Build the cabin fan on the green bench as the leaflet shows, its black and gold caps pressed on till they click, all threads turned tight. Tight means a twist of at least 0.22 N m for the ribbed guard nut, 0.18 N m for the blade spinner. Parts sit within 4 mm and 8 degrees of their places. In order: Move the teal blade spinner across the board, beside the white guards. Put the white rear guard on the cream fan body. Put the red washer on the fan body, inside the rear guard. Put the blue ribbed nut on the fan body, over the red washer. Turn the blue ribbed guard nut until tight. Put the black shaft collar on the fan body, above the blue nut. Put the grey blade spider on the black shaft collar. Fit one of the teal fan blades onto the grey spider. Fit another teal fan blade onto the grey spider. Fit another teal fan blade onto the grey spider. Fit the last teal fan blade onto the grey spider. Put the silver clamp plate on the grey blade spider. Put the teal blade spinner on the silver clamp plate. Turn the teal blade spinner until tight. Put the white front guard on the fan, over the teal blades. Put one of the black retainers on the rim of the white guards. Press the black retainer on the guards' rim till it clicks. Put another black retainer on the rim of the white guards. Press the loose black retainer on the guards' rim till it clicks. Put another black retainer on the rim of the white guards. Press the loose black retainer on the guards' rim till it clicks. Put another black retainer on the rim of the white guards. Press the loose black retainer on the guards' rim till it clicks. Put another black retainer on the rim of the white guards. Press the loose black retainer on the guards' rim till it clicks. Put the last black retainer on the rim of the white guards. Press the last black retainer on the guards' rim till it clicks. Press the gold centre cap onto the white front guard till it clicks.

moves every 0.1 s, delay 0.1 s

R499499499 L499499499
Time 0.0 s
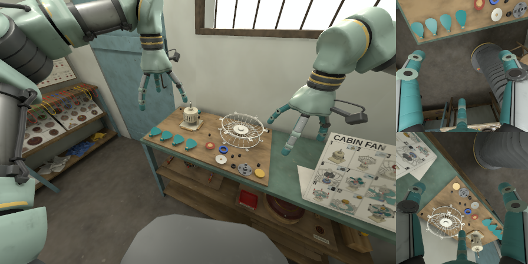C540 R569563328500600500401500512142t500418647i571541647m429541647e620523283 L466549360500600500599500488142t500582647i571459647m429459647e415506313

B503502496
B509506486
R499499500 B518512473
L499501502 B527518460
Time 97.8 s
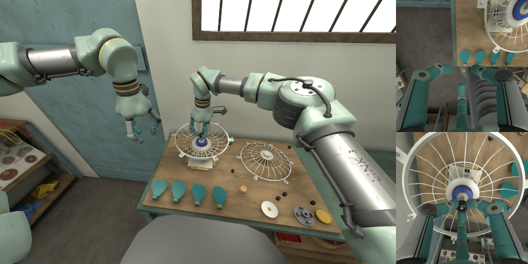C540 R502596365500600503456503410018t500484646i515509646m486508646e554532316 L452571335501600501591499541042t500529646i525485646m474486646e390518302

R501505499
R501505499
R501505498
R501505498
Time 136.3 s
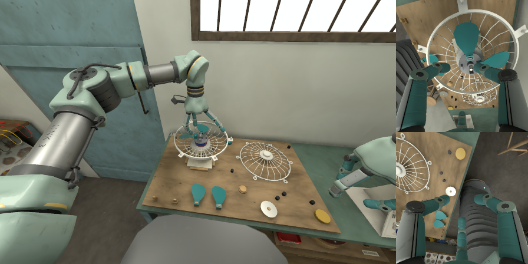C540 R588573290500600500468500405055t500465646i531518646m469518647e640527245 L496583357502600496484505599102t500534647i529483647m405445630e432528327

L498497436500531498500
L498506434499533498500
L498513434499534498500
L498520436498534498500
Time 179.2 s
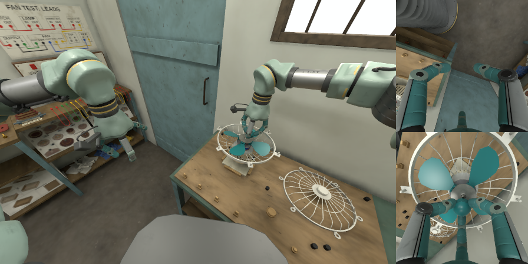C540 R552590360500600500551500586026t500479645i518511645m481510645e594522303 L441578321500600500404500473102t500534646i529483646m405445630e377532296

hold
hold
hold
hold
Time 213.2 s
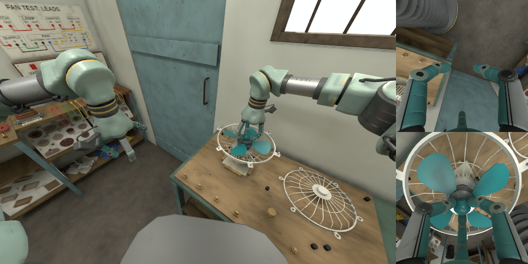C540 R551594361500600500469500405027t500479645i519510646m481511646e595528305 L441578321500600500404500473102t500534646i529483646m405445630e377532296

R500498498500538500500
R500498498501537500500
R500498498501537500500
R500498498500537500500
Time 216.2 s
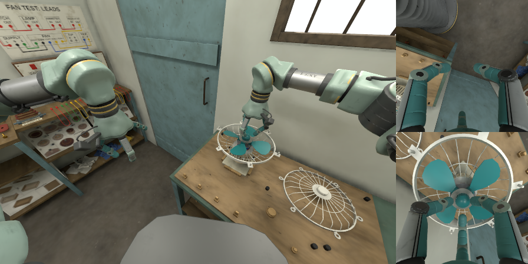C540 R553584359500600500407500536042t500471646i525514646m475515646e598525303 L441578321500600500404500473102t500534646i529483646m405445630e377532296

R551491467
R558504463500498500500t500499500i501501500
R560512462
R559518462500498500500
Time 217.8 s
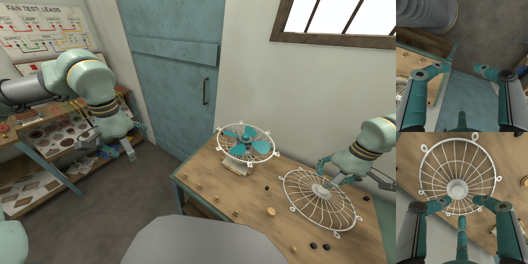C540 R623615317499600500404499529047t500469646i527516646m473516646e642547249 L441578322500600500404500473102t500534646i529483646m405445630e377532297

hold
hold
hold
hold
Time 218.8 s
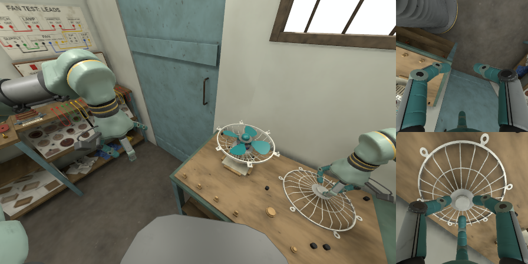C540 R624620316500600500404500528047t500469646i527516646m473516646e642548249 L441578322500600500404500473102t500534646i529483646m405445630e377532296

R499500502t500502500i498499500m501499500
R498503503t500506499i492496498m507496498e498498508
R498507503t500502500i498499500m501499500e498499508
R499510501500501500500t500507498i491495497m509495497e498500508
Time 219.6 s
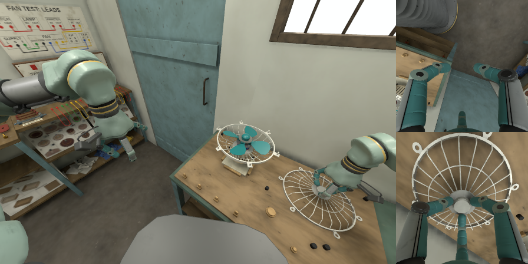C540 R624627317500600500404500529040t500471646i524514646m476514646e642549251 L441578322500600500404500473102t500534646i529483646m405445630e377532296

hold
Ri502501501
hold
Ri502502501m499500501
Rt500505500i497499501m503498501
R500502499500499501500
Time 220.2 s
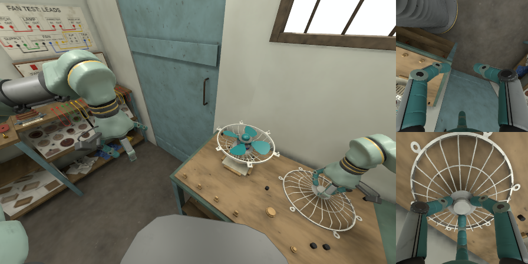C540 R624627318500600500404500530040t500471646i524513646m476514646e642549252 L441578322500600500404500473102t500534646i529483646m405445630e377533297

Rt500505500i496498500m504498500
R500502498t500499500i495498500m505498500
Rt500503499i496498499m504498499
Rt500510496i489494495m511494495
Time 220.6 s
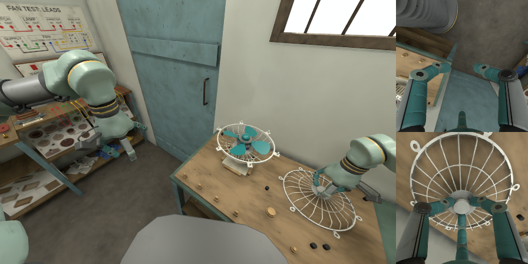C540 R624627318499600500404499529033t500474647i521512647m479512647e642549252 L441578322500600500404500473102t500534646i529483646m405445630e377533297

Rt500517493i482490490m518490490
Rt500518492i480488489m519489489
R499491499
R499473499500501499500t500516494
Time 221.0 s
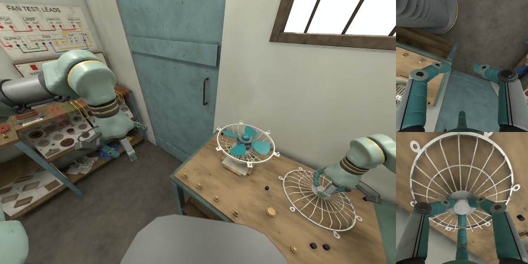C540 R624627318500600500404500529029t500477645i519511645m481511645e642550252 L441578322500600500404500473102t500534646i529483646m405445630e377532297

R498452501
R496436501
R493430502
R489429504
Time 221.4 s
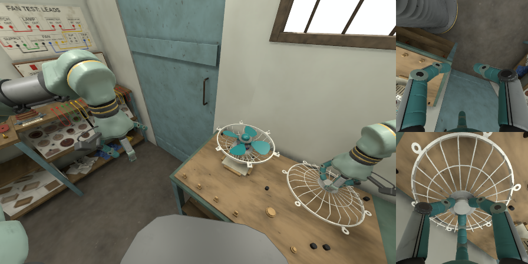C540 R623609318500600500405500530029t500477646i519511646m481511645e642544250 L441578322500600500404500473102t500534646i529483646m405445630e376532296

R484431508e492470514
R479434512
R472438516
R464443521
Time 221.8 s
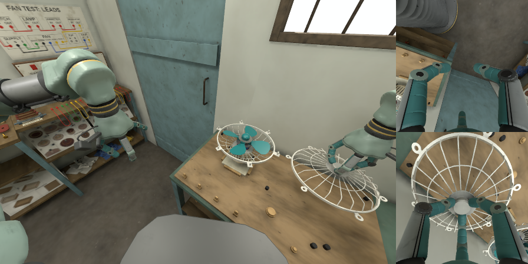C540 R617586322500600500405500530029t500477646i519511646m481511645e639534255 L441578322500600500404500473102t500534646i529483646m405445630e377532296

R457451525
R451459529
R446468531
R443476533
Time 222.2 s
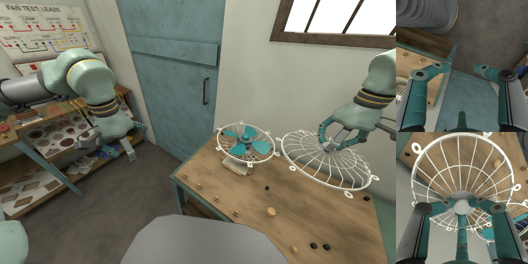C540 R601572331501600500404501530029t500477646i519511646m481511645e630524268 L441578322500600500404500473102t500534646i529483646m405445630e377532296

R442484534
R441489535
R440493535
R440496535
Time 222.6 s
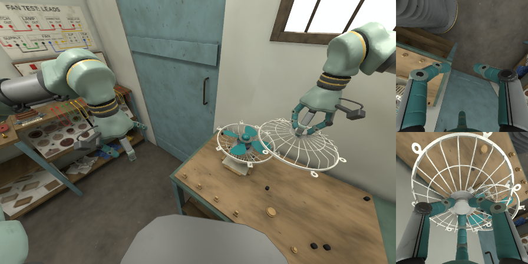C540 R584568341501600500405501530029t500477646i519511646m481511645e621520280 L441578322500600500404500473102t500534646i529483646m405445630e377532296

R440500535t500516492i482487489m517488490
R441504535
R444510533
R449516530
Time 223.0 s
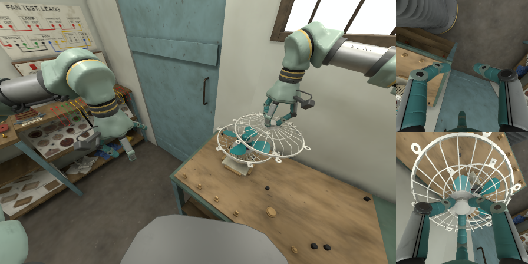C540 R561569355501600499405501530029t500477646i519511645m481511645e601519298 L441578321500600500404500473102t500534646i529483646m405445630e377532296

R461524523
R477530513
R491528504
R499517500
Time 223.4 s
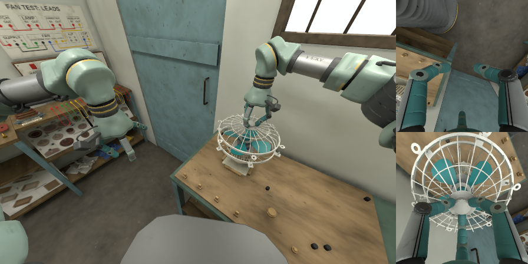C540 R551578361501600500404501530029t500477646i519511645m481511645e593525305 L441578321500600500404500473102t500534646i529483646m405445630e377532296

R501506498
hold
hold
hold
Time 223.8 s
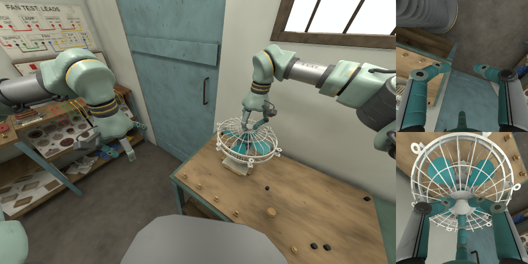C540 R550580361501600500405501530029t500477646i519511645m481511645e593526305 L441578321500600500404500473102t500534646i529483646m405445630e377532296

hold
hold
R502499498
R503499498
hold
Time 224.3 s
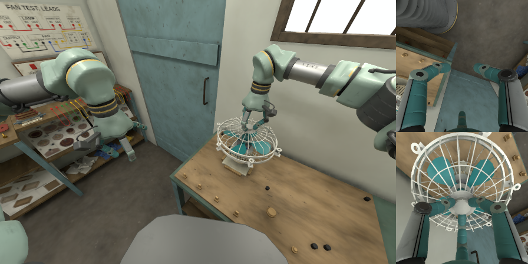C540 R550580361501600500405500530029t500477646i519511645m481511645e594526305 L441578321500600500404500473102t500534646i529483646m405445630e377532296

hold
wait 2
R501500497
R501501497499501500500
R501503497
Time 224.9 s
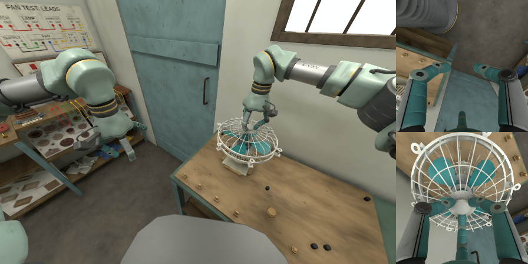C540 R551581361501600500404501530029t500477646i519511645m481511645e594526305 L441578321500600500404500473102t500534646i529483646m405445630e377532296

R501504498
R501504498
R501504499
R501504498
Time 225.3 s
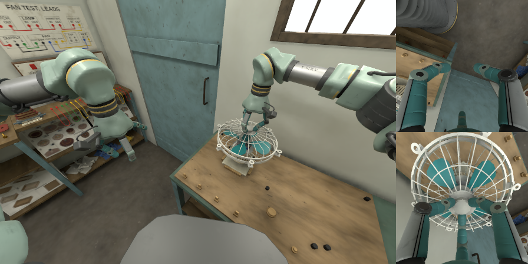C540 R551583361501600499405501530029t500477646i519511645m481511645e594527305 L441578321500600500404500473102t500534646i529483646m405445630e377532296

R500504498i482487490m516488491
R500504498
R501504499
R501505499
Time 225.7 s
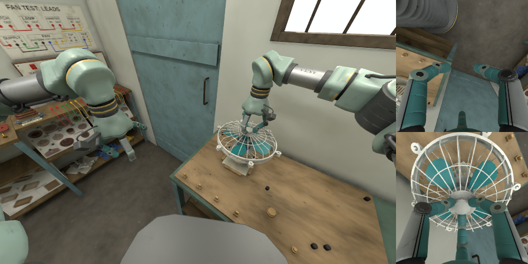C540 R551584361501600499405501530029t500477646i519511645m481511645e594529305 L441578321500600500404500473102t500534646i529483646m405445630e377532296

R501504499
R501503498
hold
hold
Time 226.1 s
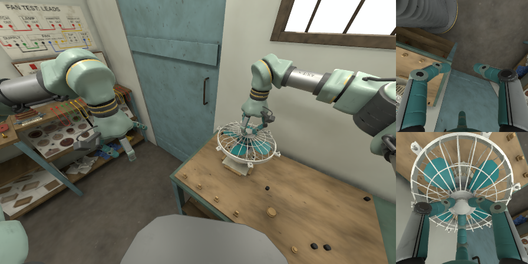C540 R551586361501600499405501530029t500477646i519511645m481511645e595530306 L441578321500600500404500473102t500534646i529483646m405445630e377532296

hold
Rt500509496i491493495m508494496
Rt500501500i499500500m501500500
Rt500499500i501501500m499501500
R501497499t500497500i502501500m498501500
R501484498500497500500t500496500i503501500m497501500
R502468496500494500500t500494500i506503500m495503500
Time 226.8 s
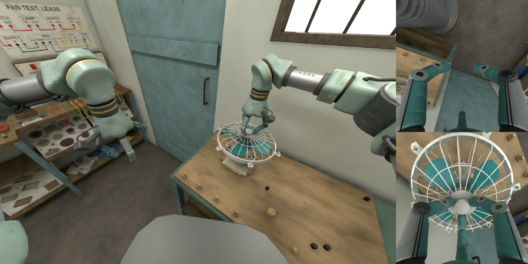C540 R551585361501600499405501530035t500473646i522512646m478513646e594529306 L441578321500600500404500473102t500534646i529483646m405445630e377532296

R506453489500487500500m495503500
R512447479500480500500i504503501m496503501
R520450467500474500500
R526457458500471500500m498501501
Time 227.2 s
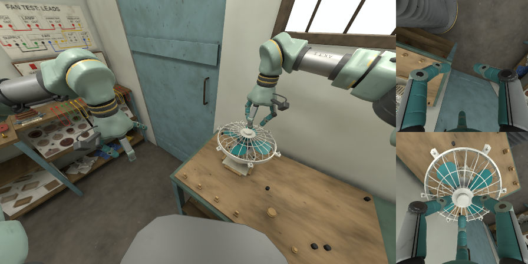C540 R555569355501600499400501510046t500469646i527515646m473516646e597518300 L441578321500600500404500473102t500534646i529483646m405445630e377532296

R531470451500469500500
R534484448500467501500
R533503448500466501500
R531521452500466500500
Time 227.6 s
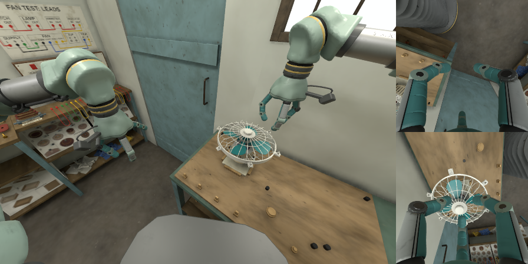C540 R564562341501600500403501477047t500469646i527516647m473516647e608513290 L441578322500600500404500473102t500534646i529483646m405445630e377532296

R525538459499467500500
R520550467499468500500
R514558476499469500500
R510561482500471500500e518531492
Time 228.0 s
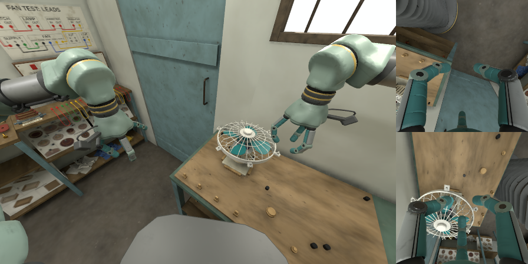C540 R572575328500600500419500442047t500469646i527516647m473516647e621520280 L441578322500600500404500473102t500534646i529483646m405445630e377532296

R507563487500476500500
R505564490500482500500
R504564493500489500500
R503565495
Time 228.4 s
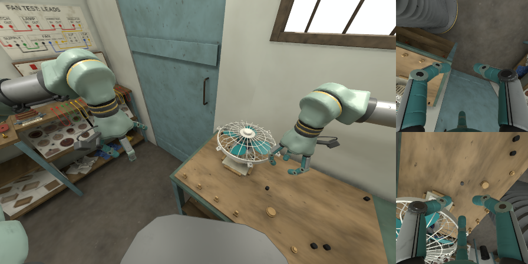C540 R575600324500600500439500421047t500469646i527516647m472516647e628534278 L441578322500600500404500473102t500534646i529483646m405445630e377532296

R501565496
R500564497
R500558497
R500549498
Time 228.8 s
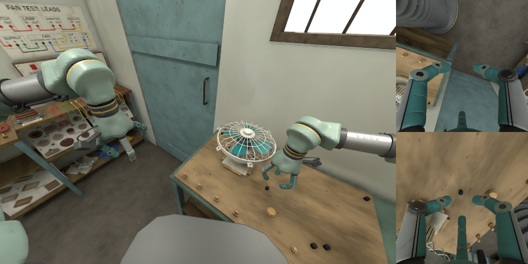C540 R575622323500600500440500420047t500469646i527516647m472516647e628546280 L441578322500600500404500473102t500534646i529483646m405445630e377532296

R500532498
Re498507503
R500504499
hold
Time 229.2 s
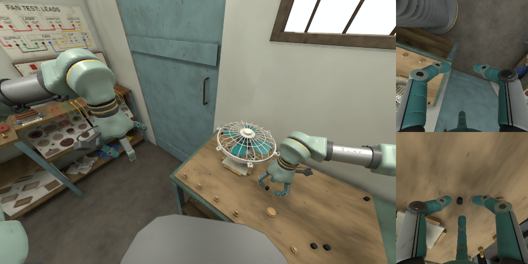C540 R575631323500600500440500420047t500469646i527516647m472516647e628551281 L441578322500600500404500473102t500534646i529483646m405445630e377532296

hold
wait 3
R499498500
hold
hold
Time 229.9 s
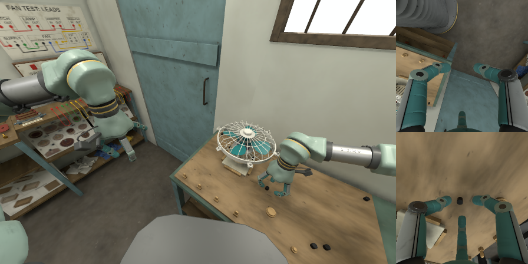C540 R575631323500600500440500420047t500469646i527516647m472516647e628551281 L441578322500600500404500473102t500534646i529483646m405445630e377532296

hold
hold
R500507501500499501500t500507501i492496500m507496500
R501515502t500511501i489494500m511494500
R501519502t500511500i489494500m511494500
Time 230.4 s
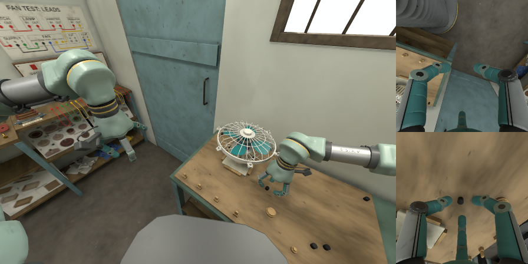C540 R575633324500600500440500420036t500474647i522513647m477513647e627552281 L441578322500600500404500473102t500534646i529483646m405445630e377532296

R500517501t500513500i489493500m511493500
R500510500t500503499i497498499m503498499
Rt500507497i492495496m508495496
Rt500502499i498499499m503499499
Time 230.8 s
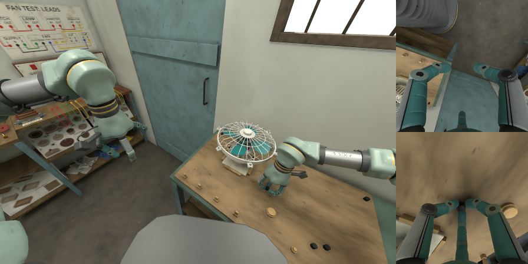C540 R575637324499600500440500420016t500484646i513508646m486508646e627555282 L441578322500600500404500473102t500534646i529483646m405445630e377532296

Rt500506498i493496497m507496497
Rt500509497i489493495m511494495
R500499499t500512494i484491491m515491491
hold
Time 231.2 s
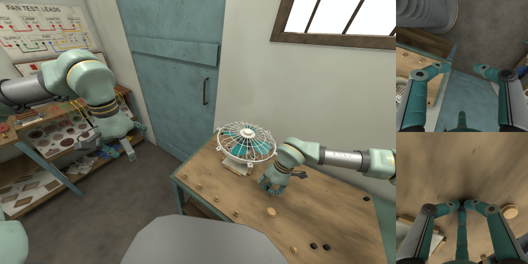C540 R575638324499600500440500420010t500487645i510506645m489507645e627555282 L441578322500600500404500473102t500534646i529483646m405445630e377532296

hold
Rt500511495i487492492
R500496499
R500483499
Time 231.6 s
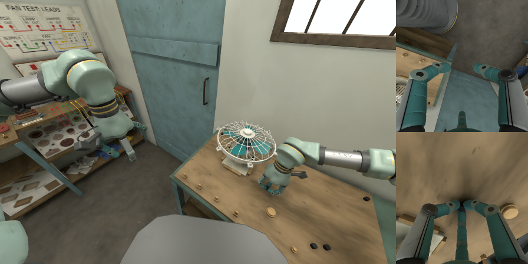C540 R575637324499600500440500420009t500487645i510506645m489506645e627555282 L441578322500600500404500473102t500534646i529483646m405445630e377532296

R500466499
R499450499
R499439499
R498434499
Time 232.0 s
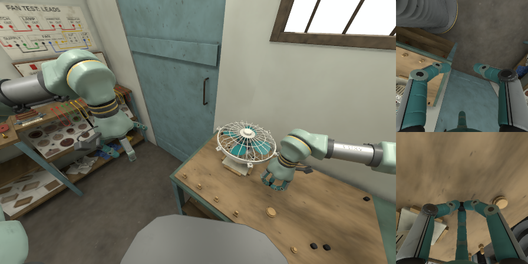C540 R575626324499600500440500420009t500487646i510506645m489506645e628550281 L441578322500600500404500473102t500534646i529483646m405445630e377532296

R498433500e497462497
R496433501499498500500
R495433501499496500500
R492433502499493500500
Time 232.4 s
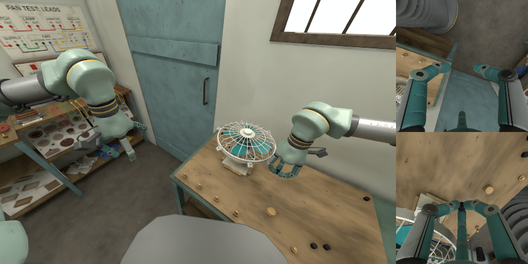C540 R574601325499600500442500419009t500487646i510506645m489506645e627534279 L441578322500600500404500473102t500534646i529483646m405445630e377532296

R489434503500492500500
R483436506500490500500
R477439508500489500500
R467447513500489500500
